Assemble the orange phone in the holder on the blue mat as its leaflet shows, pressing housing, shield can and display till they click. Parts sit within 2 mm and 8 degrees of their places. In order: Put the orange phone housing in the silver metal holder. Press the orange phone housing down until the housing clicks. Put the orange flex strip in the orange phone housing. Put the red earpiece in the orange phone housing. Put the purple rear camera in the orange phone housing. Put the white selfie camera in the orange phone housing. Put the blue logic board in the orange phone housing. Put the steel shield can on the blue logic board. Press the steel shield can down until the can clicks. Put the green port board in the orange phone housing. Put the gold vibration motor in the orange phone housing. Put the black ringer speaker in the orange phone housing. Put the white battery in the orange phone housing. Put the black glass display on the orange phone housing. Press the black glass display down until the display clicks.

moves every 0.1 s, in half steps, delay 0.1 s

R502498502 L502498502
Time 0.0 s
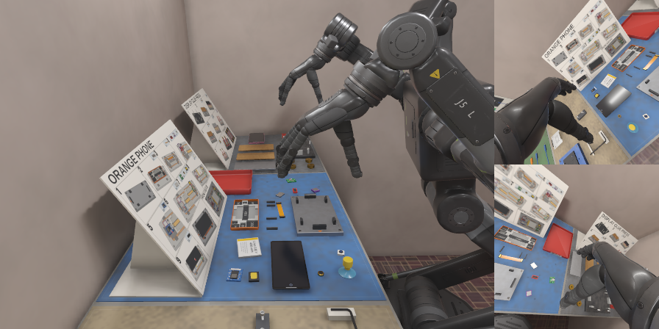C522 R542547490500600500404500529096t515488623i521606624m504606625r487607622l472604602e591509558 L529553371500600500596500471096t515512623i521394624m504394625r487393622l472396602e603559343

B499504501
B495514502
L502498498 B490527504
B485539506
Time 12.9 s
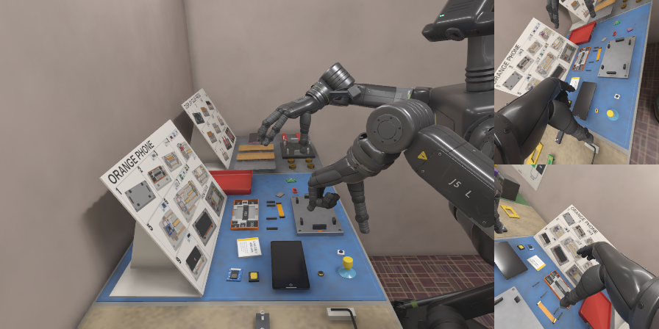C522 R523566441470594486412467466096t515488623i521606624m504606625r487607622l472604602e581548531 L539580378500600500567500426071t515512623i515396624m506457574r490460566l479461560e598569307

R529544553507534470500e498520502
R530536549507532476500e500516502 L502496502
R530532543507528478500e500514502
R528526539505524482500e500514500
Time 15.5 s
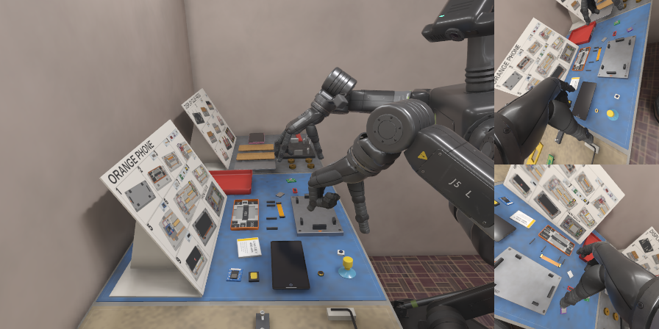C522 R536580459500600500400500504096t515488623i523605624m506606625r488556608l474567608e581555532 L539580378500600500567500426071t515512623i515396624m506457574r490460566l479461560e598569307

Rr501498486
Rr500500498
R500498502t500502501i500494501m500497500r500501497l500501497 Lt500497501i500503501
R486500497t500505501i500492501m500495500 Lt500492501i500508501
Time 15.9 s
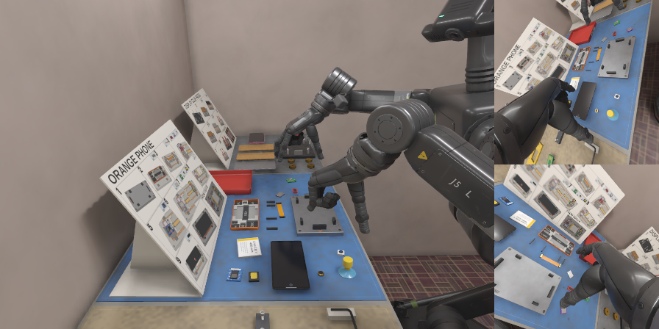C522 R536580459500600500400500504096t515488623i524605624m506606625r490539570l479539561e581555532 L539580378500600500567500426071t515512623i515396624m506457574r490460566l479461560e598569307

R467504490 Lt500489501i500512501
R443512481t500506501m500495500r500500499 Lt500488501i500510500
R425518478t500502501m500499500 Lt500496501i500499500
R413526472t500508502i500496501m500497501r500500499l500500499 Lt500481500i500514500m500500498r500500498l500500498
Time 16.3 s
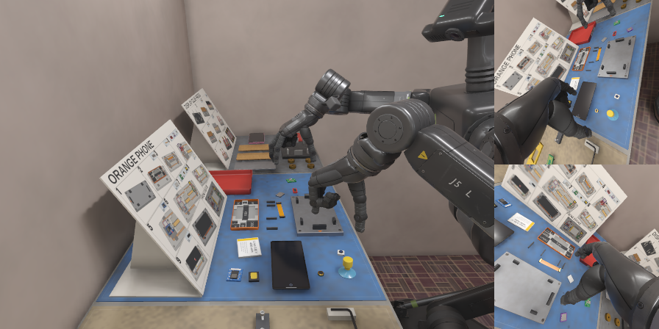C522 R529582457501600500400501504091t515493624i524597625m506601625r490541567l479539560e579556529 L539580378500600500567500426053t515501624i515409627m506457574r490460566l479461560e598569307

R409532472t500502500i499500500m500498500l500499500 Lt500497499i500501499m500499500r500500499l500501500
R411540472t500505501i500497501m500497500 Lt500500499i500497498m500500501
R415548474t500512501i500494501m500493500r500500497l501500498e481514441 Lt500507499i500493498m500500501r500500501l500500501
R423556476t500523501i500488501m500488500e485516443
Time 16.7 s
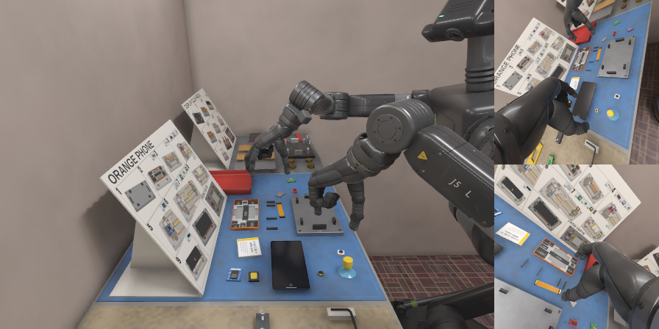C522 R511588451501600500400501504084t515498625i523596626m506598625r490540566l478539559e575558518 L539581378500600500567500426044t515493624i515412626m506456574r490460565l479461559e598569307

R431560479t500518501i499492501m500491500r500500497l501501497 Li500502500
R449562484t500488498i500508499m501505500r500500502l500500502
R467558490r500500502l500500502e497520470
R482544495e497506484
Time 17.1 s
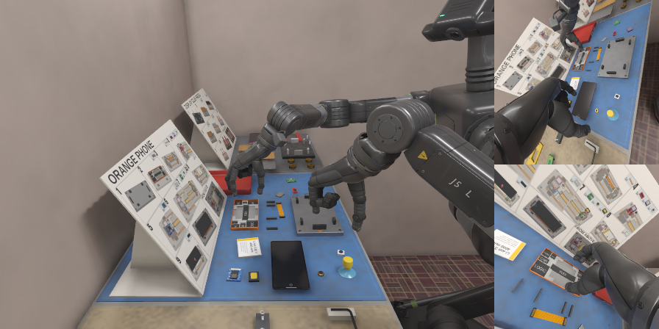C522 R497601447501600500400501504059t515515627i523588627m506589626r490540563l479539557e572562507 L539581377500600500567500426049t515497624i515410625m506456574r490460566l479461560e598569307

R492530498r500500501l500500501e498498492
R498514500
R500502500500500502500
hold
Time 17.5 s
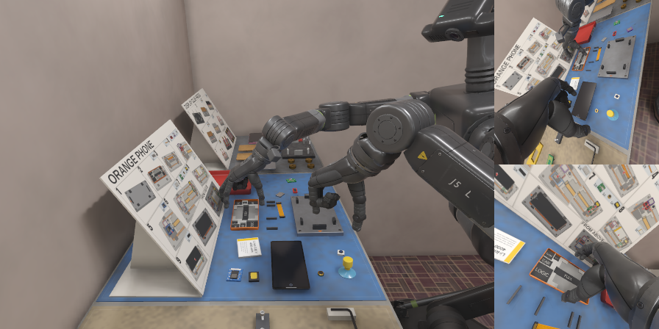C522 R494608446501600500400501504086t515497625i524597626m507597626r490540566l479539559e572563505 L539580378500600500567500426049t515497624i515410625m506456574r490460566l479461560e598569307

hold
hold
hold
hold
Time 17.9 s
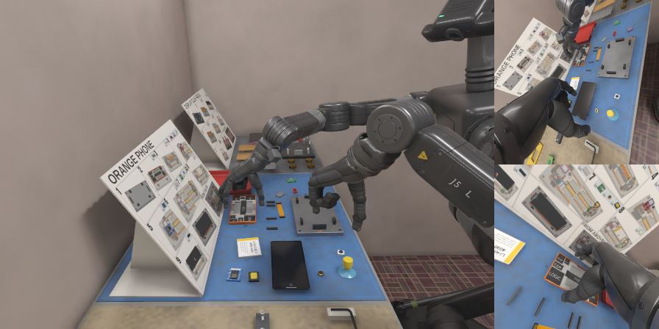C522 R494608446500600500400500504086t515497625i524597626m507597626r490540566l479539560e572563505 L539580378500600500567500426049t515497624i515410625m506456574r490460566l479461560e598569307

R502492508
R501488516
R499490530
R498496538
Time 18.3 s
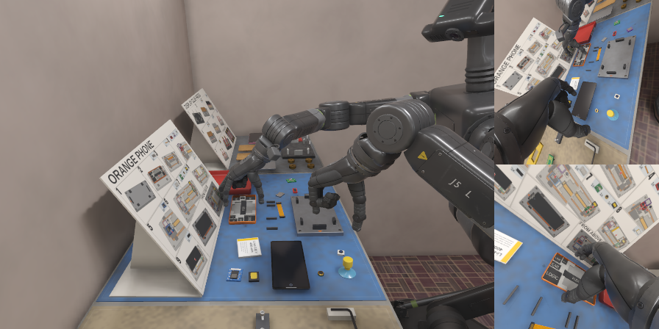C522 R494607448500600500400500504086t515497625i524597626m507597626r490540566l479539560e572563506 L539580378500600500567500426049t515497624i515410625m506456574r490460566l479461560e598569307

R498504536
R499506524
R501504514
hold
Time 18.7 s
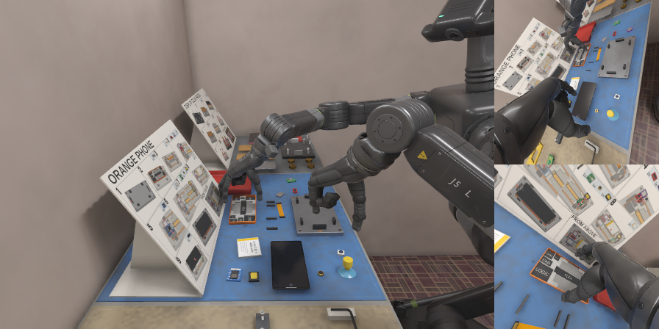C522 R493608454500600500400500504086t515497625i524597626m507597626r490540566l479539560e573564510 L539580378500600500567500426049t515497624i515410625m506456574r490460566l479461560e598569307

hold
hold
R502508500500498500500
R502518500
R502526500
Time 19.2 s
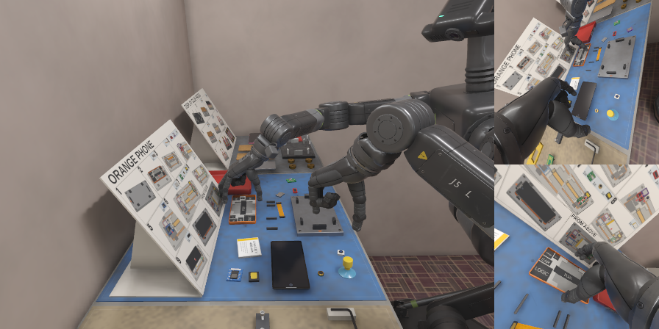C522 R493610454500600500400500503086t515497625i524597626m507597626r490540566l479539560e573565511 L539580378500600500567500426049t515497624i515410625m506456574r490460566l479461560e598569307

R502526500
R502524500
R502522502
R502514502
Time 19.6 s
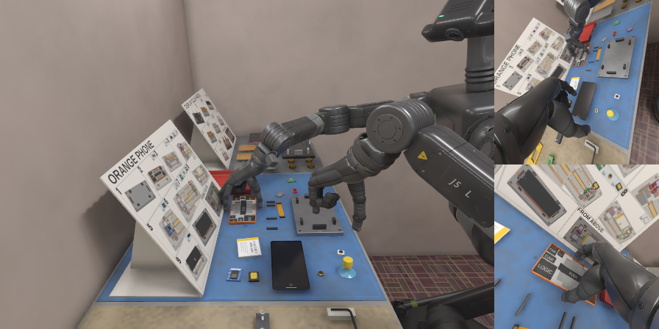C522 R493615453500600500400500503085t515497625i524597626m507596626r490540566l479539560e573568510 L539580378500600500567500426049t515497624i515410625m506456574r490460566l479461560e598569307

R500512504
Rm499502500
Rm499503500
hold
R502508504m500504500
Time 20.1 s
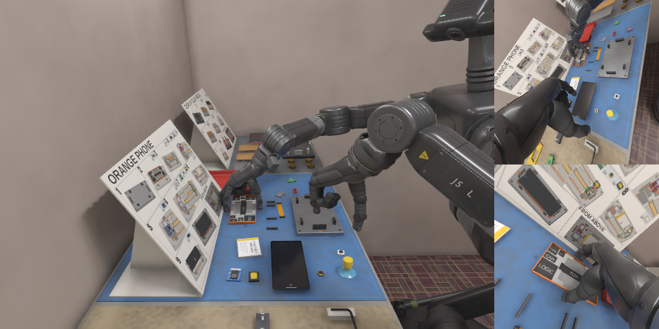C522 R493615453499600500400499503085t515497625i524597626m506596625r490540566l479539560e573568510 L539580377500600500567500426049t515497624i515410625m506456574r490460566l479461560e598569307

Rm500505500
R502504504
R500500504
R500498504t500504500i500497500m500496500
Rm500495500
R502498502t500504500
Rt500504499i500497499m500495500
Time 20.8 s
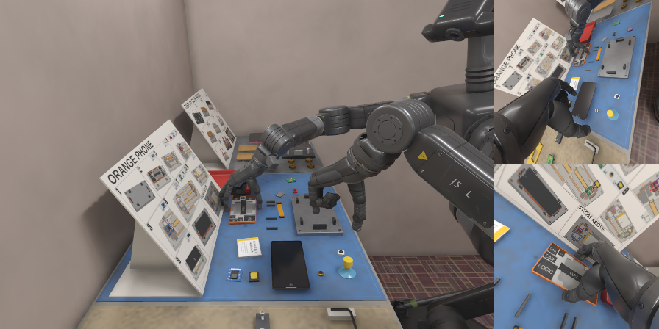C522 R493615454499600500400499503080t515500625i524595626m507594625r490540566l479539560e573568510 L539581378500600500567500426049t515497624i515410625m506456574r490460566l479461560e598569307

Rm500495500
Rt500504500i500497500m500495500
Rt500501500i500494500m500499500
hold
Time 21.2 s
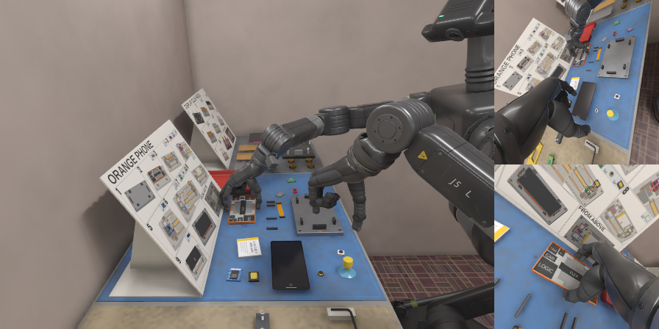C522 R493615454500600500400500503075t515502624i523592625m507591625r490540566l479539560e573568510 L539580378500600500567500426049t515497624i515410625m506456574r490460566l479461560e598569307

Rt500504500i500499500m500499500
R502498502t500511500i500499500m500496500r500500499l500500499
Rt500517501i500496501m500493500r500500497l501500497
Rt501517501i499493501m500492500
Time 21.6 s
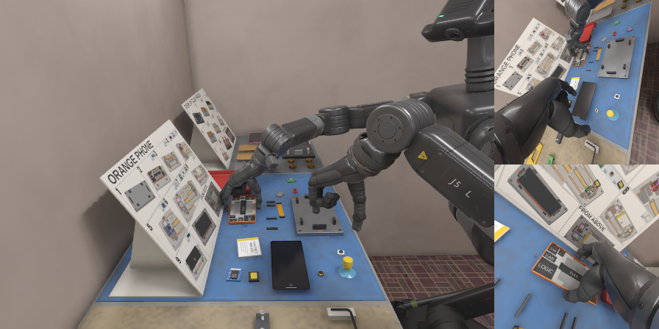C522 R493615454500600500400500503073t515503624i524591625m507591625r490540566l479539559e573568510 L539580378500600500567500426049t515497624i515410625m506456574r490460566l479461560e598569307

Rt501516500i499491501m500490500r500500497
Rr500500497l501500498
Rl501500498
Rr500500497l500500498
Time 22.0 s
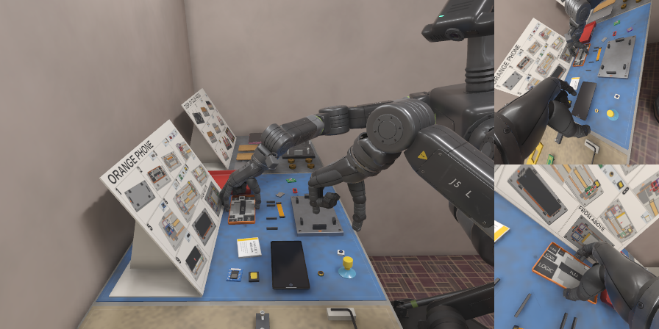C522 R493615454500600500400500503071t515505625i523591626m507591625r490540562l479539556e573568510 L539580378500600500567500426049t515497624i515410625m506456574r490460566l479461560e598569307

Rr500500497l500500498
R504496502
R506488500r500501497l500501498
R512476499e500484504
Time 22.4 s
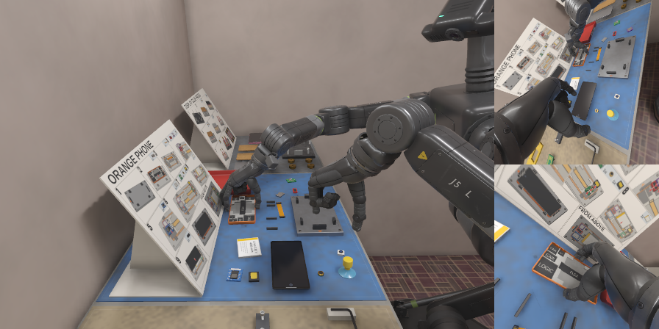C522 R493615454500600500400500503071t515504625i523591626m507591625r491540559l479539553e573568510 L539580378500600500567500426049t515497624i515410625m506456574r490460566l479461560e598569307

R532464492e503478516
R559460487t501517499r499501499l500501499e505480526
R587466478e508490532
R603472473e510492532
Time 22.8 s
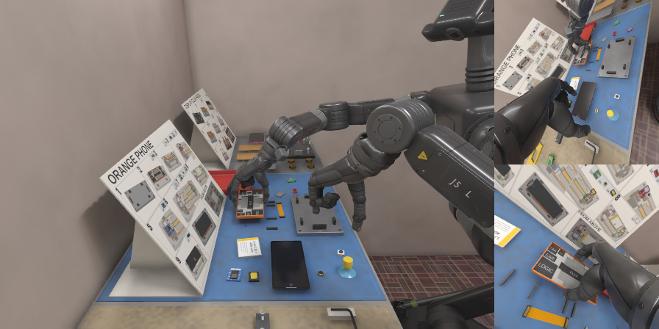C522 R503608451499600500400499503071t516504624i523591626m507590626r490542557l478541552e574564516 L539580378500600500567500426049t515497624i515410625m506456574r490460566l479461560e598569307

R611482471500502500500r500502499l500501499e507496524
R611486473e505498516
R611492471e502502508
R607496473e500504500
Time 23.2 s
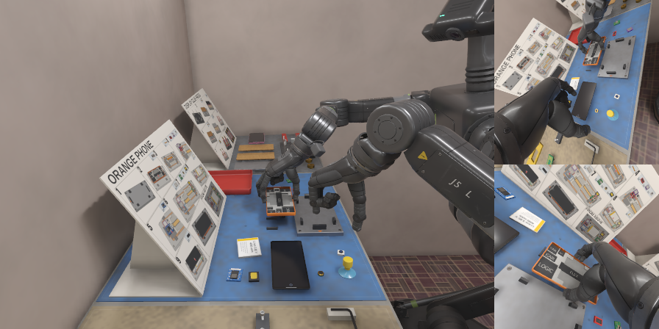C522 R525605445499600500400499504071t516504624i523591626m507590626r490543556l478542551e576564520 L539581378500600500567500426049t515497624i515410625m506456574r490460566l479461560e598569307

R595502475e500506494
R579504480500502498500
R557506485
R540506490
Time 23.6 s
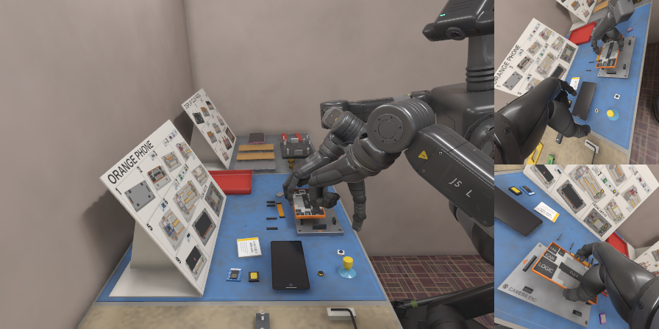C522 R540606441499600500400499505071t516504624i523591626m507590626r490543556l478542551e576565520 L539580378500600500567500426049t515497624i515410625m506456574r490460566l479461560e598569307

R520504497
R508500500
hold
hold
R504500500
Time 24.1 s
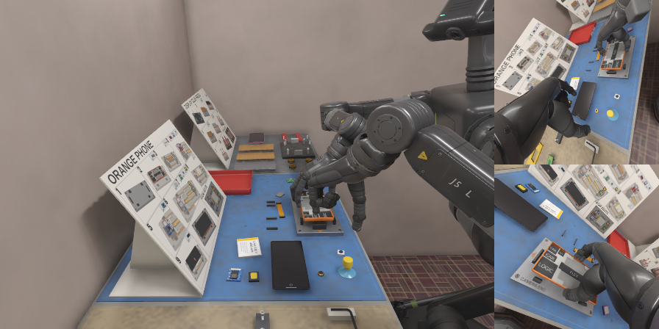C522 R543607441500600500400500505071t516504624i523591626m507590626r490543556l478542551e576566519 L539580378500600500567500426049t515497624i515410625m506456574r490460566l479461560e598569307

R504506500500498502500
R504508500
R502508502
R502506502
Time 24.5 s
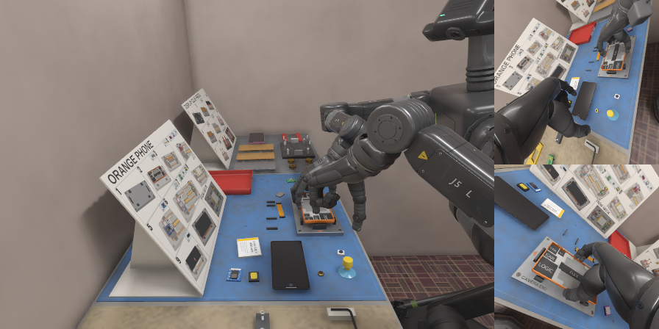C522 R543608440499600500400499504071t516504624i523591626m507590626r490543556l478542551e576567519 L539580378500600500567500426049t515497624i515410625m506456574r490460566l479461560e598569307

R502510502
R502510502
R502510502
R502506502
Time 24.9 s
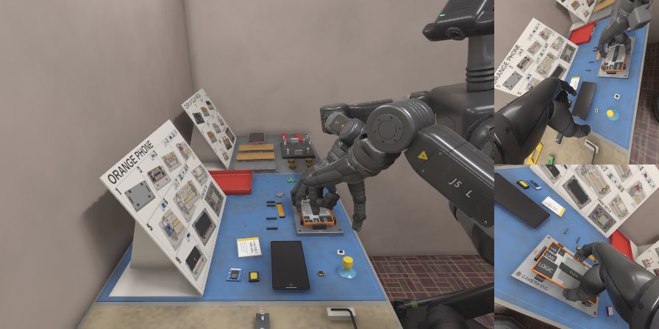C522 R543611440499600500400499504071t516504624i523591626m507590626r490543556l478542551e576568519 L539580378500600500567500426049t515497624i515410625m506456574r490460566l479461560e598569307

R502504502t500512500i500494500m499493499
Rt500504500i500498500m500498500
Rt500499500i500501500m500501500
Rt500499500i500501500m500501500
Rt500498500i500502500m500502500
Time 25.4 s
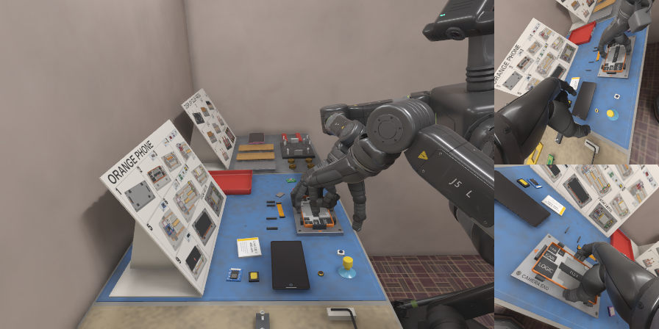C522 R543612440499600500400499504075t516502624i524592626m506592625r490543556l478542551e576569519 L539580378500600500567500426049t515497624i515410625m506456574r490460566l479461560e598569307

Rt500498500i500503500m500503500
Rt500498500
Rt500497500i500501500m500501500r500499502l500499501
Rt500498500i500499500r500498504l500498504
Rr500496505l501497504
Rr500498506l501499505
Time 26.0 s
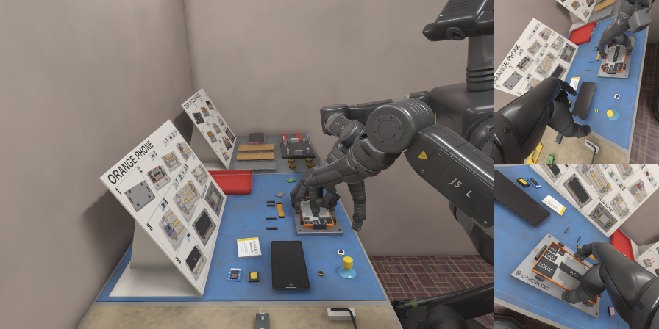C522 R543612441499600500400499504080t516499624i524594626m506594625r490542559l478540553e576569519 L539580378500600500567500426049t515497624i515410625m506456574r490460566l479461560e598569307

Rt499501500r500500504
Rr500501503l500500503
Rr500500502l500499502
R502492500r500500502l500500502
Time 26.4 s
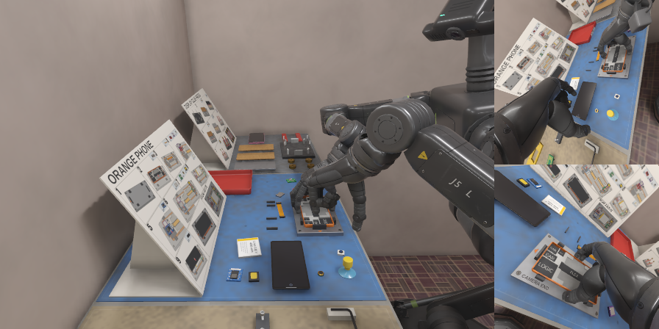C522 R543612441499600500400499504080t515499624i524594626m506594625r490541564l478539557e576569519 L539580378500600500567500426049t515497624i515410625m506456574r490460566l479461560e598569307

R502482500r500500502
R502478502t500507500i500495500m500495500
R502486502t500513500i500490500m500489500
R502494502t500513500i500489500m500488500
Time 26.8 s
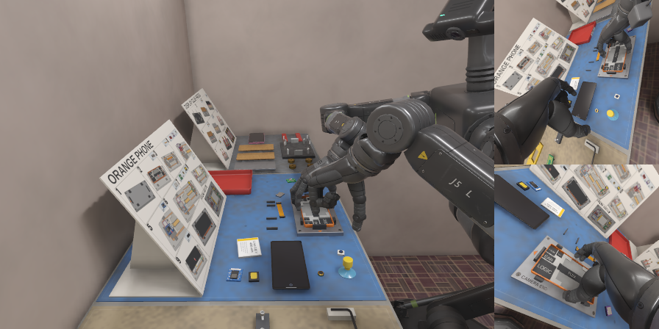C522 R543609440499600500400499504074t515503624i524591626m506592625r490540566l478539559e576568519 L539580378500600500567500426049t515497624i515410625m506456574r490460566l479461560e598569307

R502498502500502500500t500512500i500489500m500488500
Rt500504500
R502498502t501510499m500495499r500500499
Rt500499500i500498500m500498500r500499500
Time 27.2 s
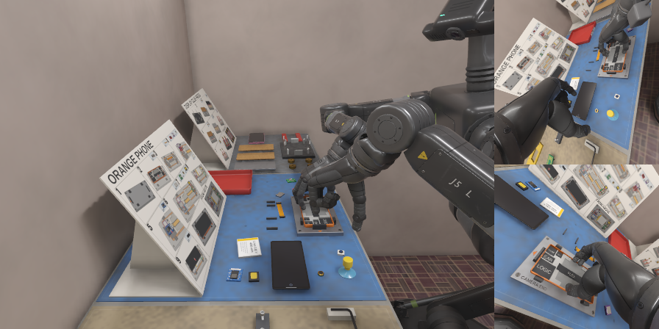C522 R543609441499600500400499505048t515515624i524579626m506578626r490541566l478539559e576568519 L539580378500600500567500426049t515497624i515410625m506456574r490460566l479461560e598569307

R502498504t500503500i500496500m500497500
R502498504500500498500t500509499i500493499m500494499r500500499
Rt502525494i499486497m499487496r500500497l501500498
R500496502t500501500i500498500m500499500r500500501l501500500
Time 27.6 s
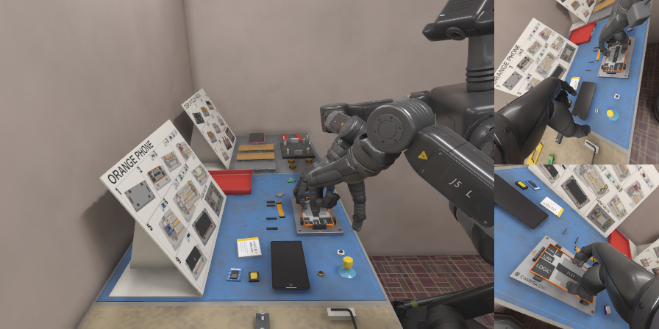C522 R543609441500600500400500505036t515523624i524573625m506573625r490540565l478539559e576568519 L539580378500600500567500426049t515497624i515410625m506456574r490460566l479461560e598569307

Rt499492502i500504501
R502500502t499486503r500500502
R502508502m500503501l500500501
R502514502
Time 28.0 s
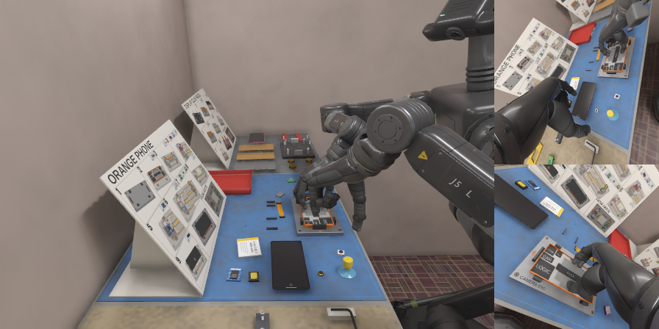C522 R543609441500600500400500505038t515520624i523574626m506573625r490540566l479539559e576568519 L539580378500600500567500426049t515497624i515410625m506456574r490460566l479461560e598569307

R502514502e500502500
R502514502
R502516502
R502522502
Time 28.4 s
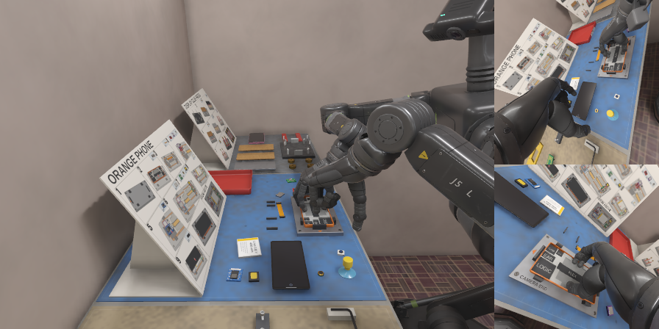C522 R543611441499600500400499505040t515519624i523574625m506574625r490540566l479539560e576568519 L539580378500600500567500426049t515497624i515410625m506456574r490460566l479461560e598569307

R504526502500500498500
R504528502i501501500
hold
Rt501500501
hold
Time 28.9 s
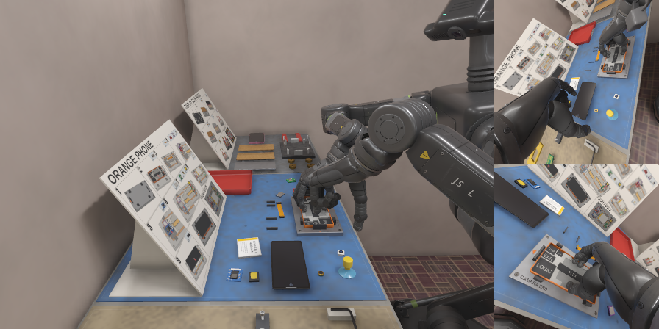C522 R543611441499600499400499505040t515520624i524574625m506574625r490540566l479539560e576569519 L540580378500600500567500426049t515497624i515410625m506456574r490460566l479461560e598569307

hold
R504518502t501496501i501504500m501505500
R504508502t501495501m501506501
R502494502i501505500
R502478502t501493501m500506501
R502466502t500494501
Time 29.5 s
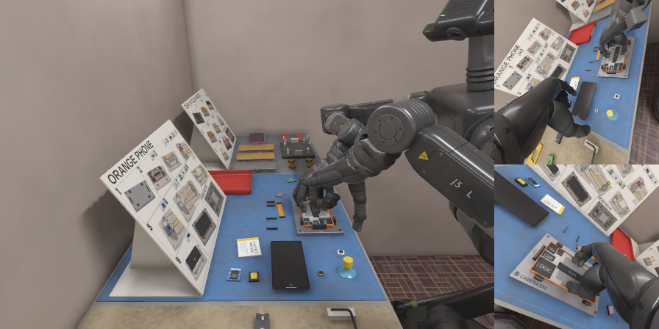C522 R543611441501600500400501505042t515519624i524576625m507575625r490540566l479539560e576569519 L539581377500600500567500426049t515497624i515410625m506456574r490460566l479461560e598569307

R504464502t500498500i499500500m500501500
R504474502t499502500i499498501m500498500
R502482500i499498500m500497500
Rt500502499
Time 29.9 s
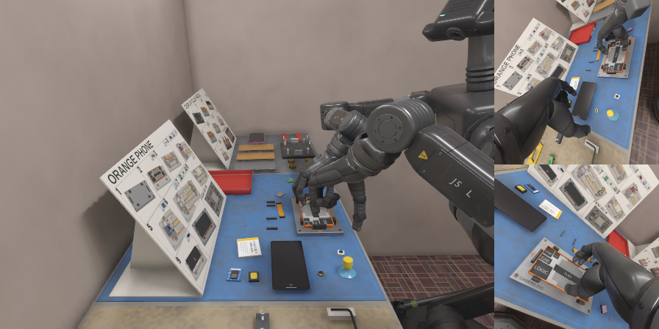C522 R543605441500600500400500505050t515514625i524579625m507580626r490540566l479539560e576566519 L539580378500600500567500426049t515497624i515410625m506456574r490460566l479461560e598569307

hold
R502498502
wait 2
Rt500499501i500501501m500499499
Rt500493502i499508502m499489495
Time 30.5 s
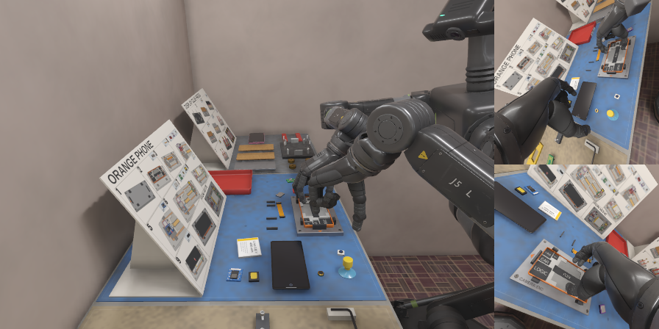C522 R543604441500600500400500505046t515516624i524577625m507578626r490540566l479539560e576565519 L539580378500600500567500426049t515497624i515410625m506456574r490460566l479461560e598569307

Rt499483501i495518501m498474480
Rt500476499i493522499m499468460
Rt500478497i494520497m501479461
Ri496511497m501492471
